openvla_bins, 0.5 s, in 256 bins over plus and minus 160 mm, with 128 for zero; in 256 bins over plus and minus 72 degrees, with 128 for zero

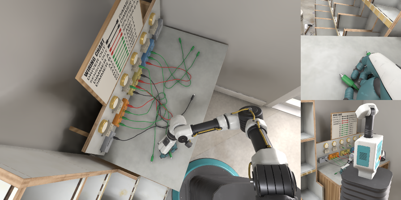R 106 290 1172, 26 55 80, -83 55 -11, 10, tips 17 29 106, 18 65 107, 7 44 74, -10 40 66, -21 39 60. Base. Camera 1985, -6 -28 -96

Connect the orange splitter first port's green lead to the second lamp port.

128 128 128 128 128 128 1 128 132 128 129 121 129 128 128 128 128 128 128 128 128 128 128 128 128
